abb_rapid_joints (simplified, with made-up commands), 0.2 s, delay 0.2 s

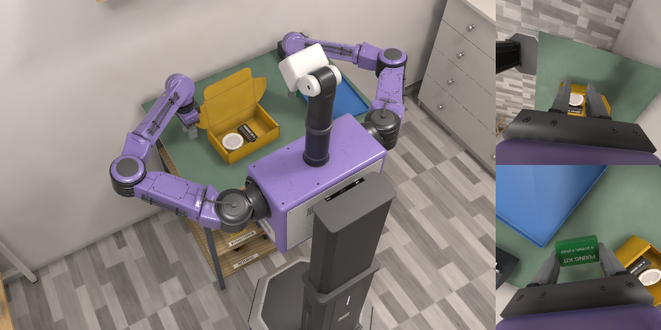R joints 86 52 90 90 -59 -105 25, 551 -275 115, 0 0 -100, -73 69 0, 69. L joints 106 46 80 103 -44 -109 3, 500 179 208, 1 1 -100, 100 4 1, 30. Torso joints 743. Base. Camera -555 497 1475, 53 -26 -81, -51 -86 -6
T_ROB_R: MoveAbsJ [85.8,52.3,90.1,90.4,-59.4,-105.2,24.6], v10, fine, tool0;
T_ROB_R: g_MoveTo 69.2;
T_ROB_L: MoveAbsJ [105.8,46.4,80.5,102.6,-44.4,-109.0,2.6], v10, fine, tool0;
T_ROB_L: g_MoveTo 30.0;
Set_torso [743.0];
Set_base [0.0,0.0,0.0];

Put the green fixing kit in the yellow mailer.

T_ROB_R: MoveAbsJ [84.2,47.9,91.3,95.4,-60.7,-105.8,13.1], v150, fine, tool0;
T_ROB_R: g_MoveTo 67.0;
T_ROB_L: MoveAbsJ [105.5,46.4,80.4,102.7,-44.7,-108.7,2.5], v10, fine, tool0;
Set_torso [744.8];
